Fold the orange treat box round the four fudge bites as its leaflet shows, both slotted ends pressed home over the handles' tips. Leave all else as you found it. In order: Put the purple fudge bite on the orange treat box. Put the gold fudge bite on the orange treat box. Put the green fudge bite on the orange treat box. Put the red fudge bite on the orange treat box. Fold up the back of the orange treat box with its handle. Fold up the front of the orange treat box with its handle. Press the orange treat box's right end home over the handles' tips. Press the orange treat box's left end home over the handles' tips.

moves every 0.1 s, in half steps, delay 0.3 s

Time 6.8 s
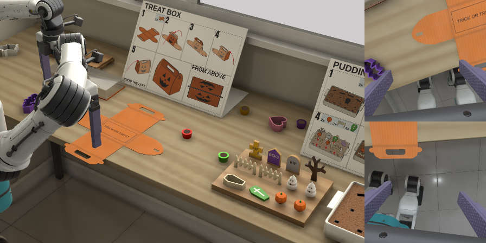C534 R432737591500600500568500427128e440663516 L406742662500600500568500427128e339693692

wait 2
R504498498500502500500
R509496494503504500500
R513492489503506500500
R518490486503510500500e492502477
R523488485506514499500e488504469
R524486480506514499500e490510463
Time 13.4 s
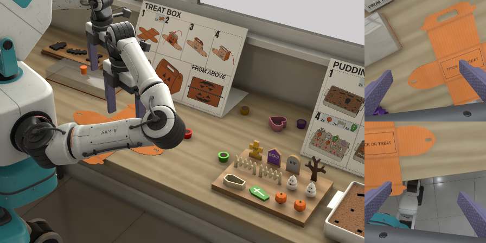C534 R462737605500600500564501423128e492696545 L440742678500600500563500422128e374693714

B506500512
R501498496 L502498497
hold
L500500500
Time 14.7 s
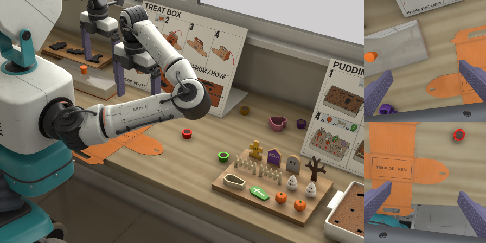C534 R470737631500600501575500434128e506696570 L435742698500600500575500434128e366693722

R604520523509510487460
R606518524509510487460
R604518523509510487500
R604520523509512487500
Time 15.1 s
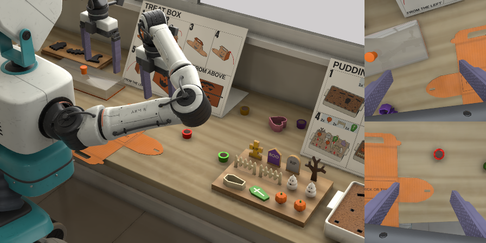C534 R488740634507600505571499429088e506697563 L435742698500600500575500434128e366693722

R607520522508512486500
R606518524508510486500
R606518524509510487500e502506504
R606518524509512487500
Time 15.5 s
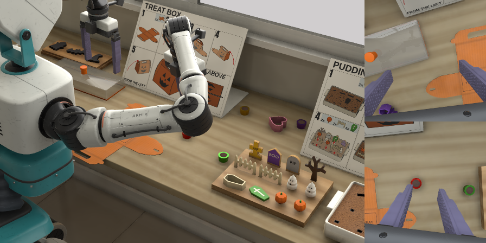C534 R508744639515598510566498425048e507702561 L435742698500600500575500434128e366693722

R606516524510512485500
R604518523509510487500
R604518523509510487500
R606518524509510487500
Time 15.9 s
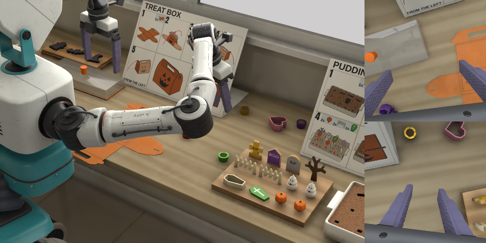C534 R535748644525596514558497418048e508704563 L435742698500600500575500434128e366693722

R606518524509510487500
R603518524508510486500
R603518524509512484500
R606518524510512485500
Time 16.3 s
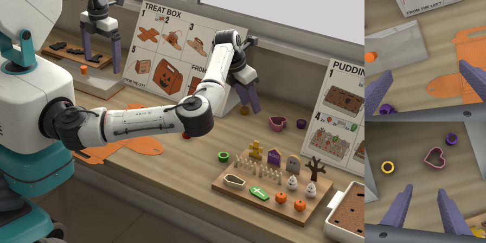C534 R558752648535592518551497414048e509706568 L435742698500600500575500434128e366693722

R601516523509510487500
R579512520508508489500
R560508516506506492500
R545506513505504493500
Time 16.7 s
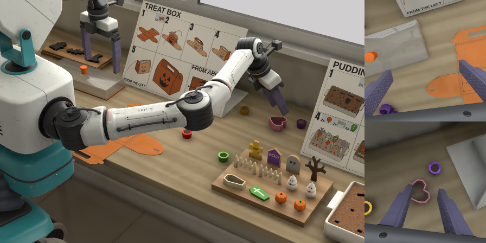C534 R578756652543588519544498410048e509709579 L435742698500600500575500434128e366693722

R533506512505504493500
R518504506
R506502502
hold
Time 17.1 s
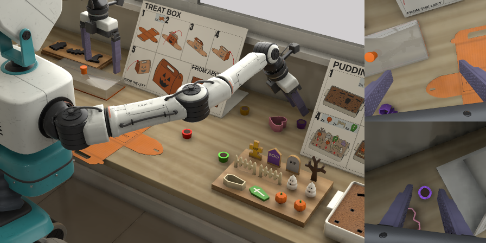C534 R596758656550584521539500408048e507711591 L435742698500600500575500434128e366693722

hold
R500518503
R499536502
R499544502
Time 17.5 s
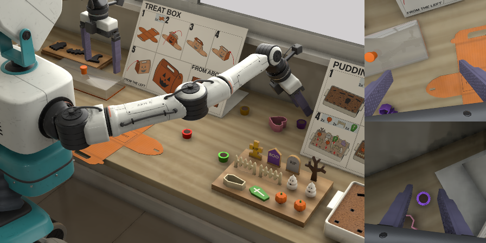C534 R598759656552583521538500407048e507711593 L435742698500600500575500434128e366693722

R500542500
R500540500
R500538500
R499522502
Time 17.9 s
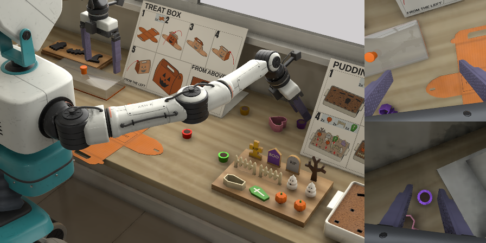C534 R598764657552583521538500407048e507714592 L435742698500600500575500434128e366693722

R500508500
R500500500
hold
R500498500500500500479
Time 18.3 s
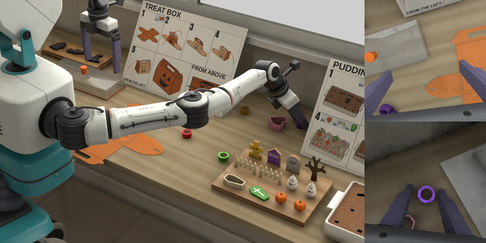C534 R598773657552583521538500407048e508718592 L435742698500600500575500434128e366693722

hold
R500500500
hold
hold
hold
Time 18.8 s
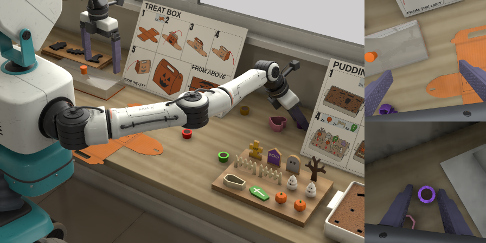C534 R598773657552583521538500407048e508718592 L435742698500600500575500434128e366693722

R500496500
R497468500500500500497
R490440500
R463442496500506500500
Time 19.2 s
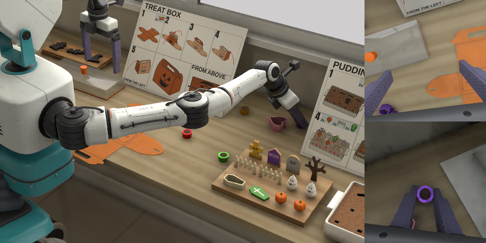C534 R598773657552583521538500407030e508718592 L435742698500600500575500434128e366693722

R435460491499512502500
R413478487499518502500e506474440
R399490487500522500500
R394500486500522500500
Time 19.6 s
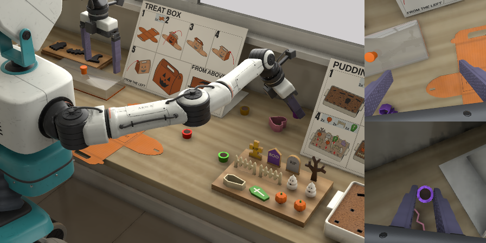C534 R592762657553583520535500406030e508713588 L435742698500600500575500434128e366693722

R394502486499522502500
R392502487499522502500
R392502487499522502500
R393502485500522503500
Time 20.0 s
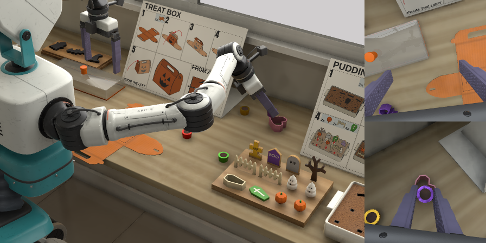C534 R570760654556582511520500402030e509709576 L435742698500600500575500434128e366693722

R392500487500522503500
R390500488498522503500
R390502488498520503500
R390502488499520502500e493478537
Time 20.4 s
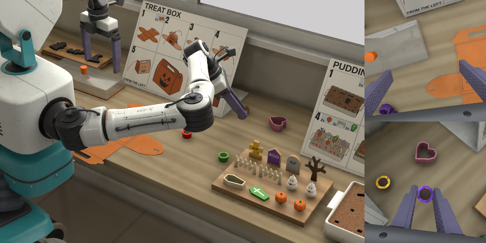C534 R547760651557582503504501400030e509707574 L435742698500600500575500434128e366693722

R389502487499522502500e487456542
R390500488499522502500e478442551
R390500488499522502500e470434555
R389502487499522502500e461428561
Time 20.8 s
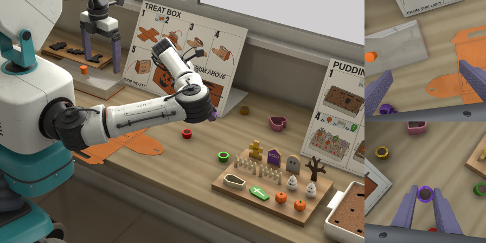C534 R523760648556583494488501401030e508704580 L435742698500600500575500434128e366693721

R389502487499522502500e450424563
R389500487499522502500e440424563
R389500487500522503500e434436561
R387502486500524503500e441460561
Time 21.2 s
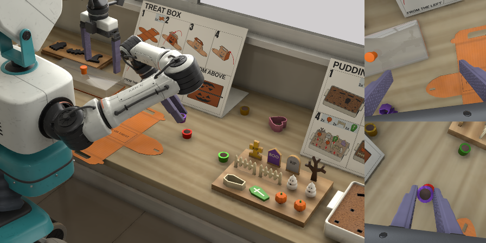C534 R502760646555582486474501403030e502690592 L435742698500600500575500434128e366693721

R389506487500524503500e446480565
R402512489498520503500
R418518491498518503500
R443528494500512503500
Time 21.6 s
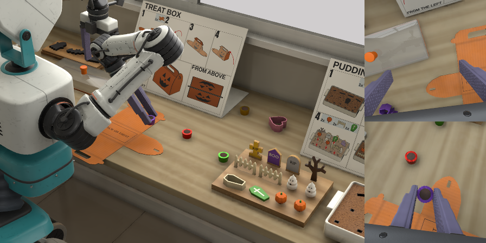C534 R474760642551582476456501410030e489677605 L435742698500600500575500434128e366693721

R467536498
R486542500
R494544501
R498530499
